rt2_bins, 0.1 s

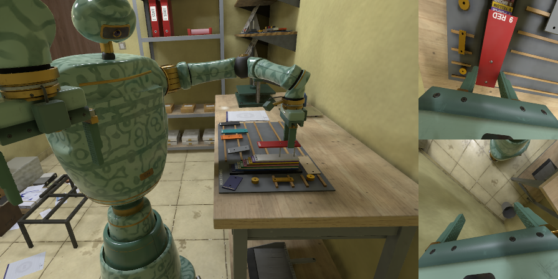R 386 -334 283, 0 0 -100, 0 100 0, 110. L 538 311 117, -1 0 -100, -54 84 0, 44. Base. Camera 753 -461 463, -53 75 -40, 82 56 -5

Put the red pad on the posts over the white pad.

0 128 128 128 128 128 128 0 128 128 126 128 128 128 173 128 128 128
